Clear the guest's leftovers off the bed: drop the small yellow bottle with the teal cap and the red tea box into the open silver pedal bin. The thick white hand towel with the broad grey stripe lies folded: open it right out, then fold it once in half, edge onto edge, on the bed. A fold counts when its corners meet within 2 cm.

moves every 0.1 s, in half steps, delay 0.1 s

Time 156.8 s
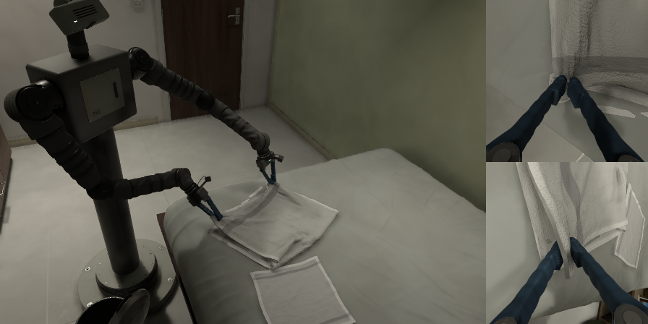C535 R482773526568569474556429457002e371708497 L547775599532595499436521426003e457678632

R545456467 L546456468498500490500e520482481
R573430446 L570432448495500487500
R589414434500498502500 L582420439494500485500
R600402427 L589410434494500483500
R605396424500496500500e572446458 L591408431493502481500
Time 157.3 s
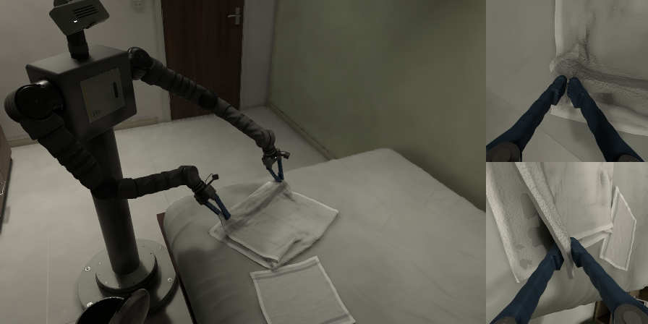C535 R493763518568569474556429457002e376705494 L557764591539592496437523426003e461675628

R606394425e575440460 L591406433495502481500
R605394424 L589406434495502479500
R603394424499496496500 L588404436494500477500
R604392426496496493500 L584404439492500473500
R602390428490494484500 L581404442491500469500
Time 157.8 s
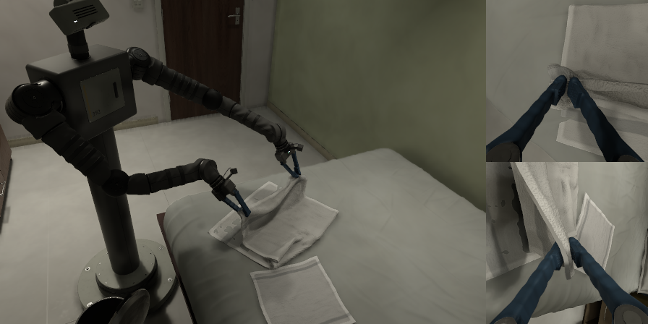C535 R515740502569568476557428459002e393690485 L576744577552585492440530425003e468668614

R603388430486494477500 L578406447490500465500
R599388431480492470500 L574404447491502461500
R599386431480492466500 L572404450490502459500
R597386432478490466500 L570402450490502457500
R597384432477490464500 L568402451488502458500
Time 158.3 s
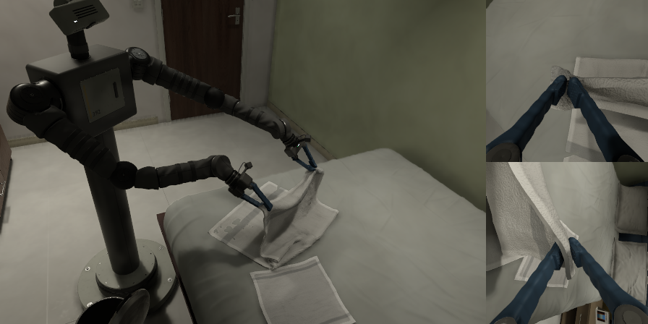C535 R533720489580554473546417469002e401680482 L590727568569571487447537424003e470664611

R592384437477490464500 L563406454488502458500
R585388443478492466500 L554410460489502462500
R569396455483494473500 L544420469493500469500
R554404467487496480500 L535430475494500477500
R540408478492498485500 L530434479495500481500
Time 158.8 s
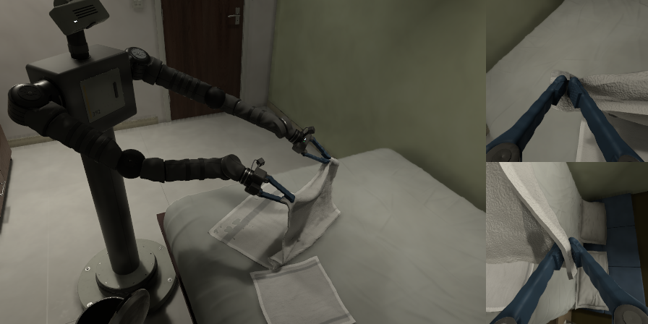C535 R550699478591532472528405484002e409667481 L601710560585550482457544421002e471662607

R533408484493500487500 L527434483494500483500
R528408489493500489500 L525434486494500485500
R525408492493500489500 L523436486496500484500
R522412491493500489500e516456496 L523436484496500484500
R521420493496500491500 L521438485496500484500
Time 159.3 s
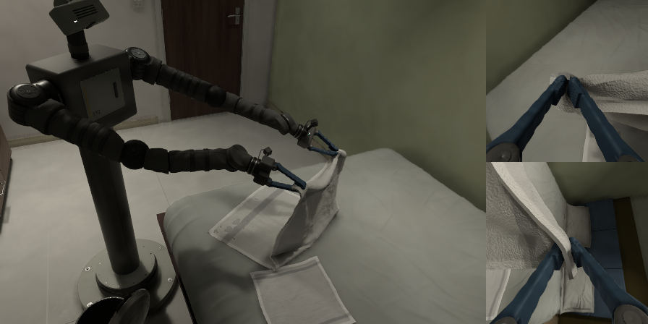C535 R557681475593523471521403488002e414658482 L606697556590540480462546420002e472659603

R515442494496500493500 L514456490
hold
L504490499499500496500
hold
hold
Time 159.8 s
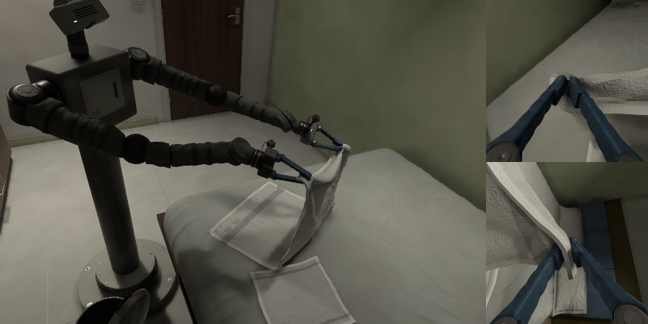C535 R559672474594519470517402490002e416653482 L608690554592534480464547419002e473657602

hold
hold
hold
hold
hold
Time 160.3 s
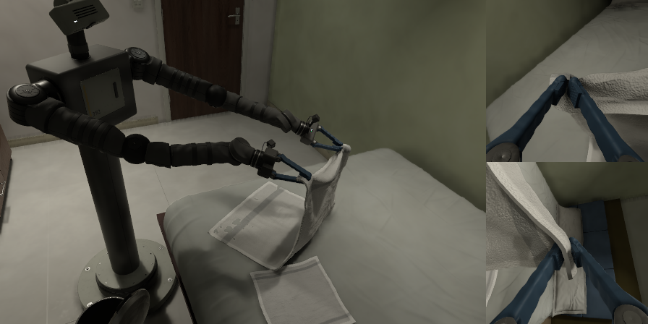C535 R559672474594519470517402490002e416653482 L609690554592534480465547419002e473658602

hold
hold
hold
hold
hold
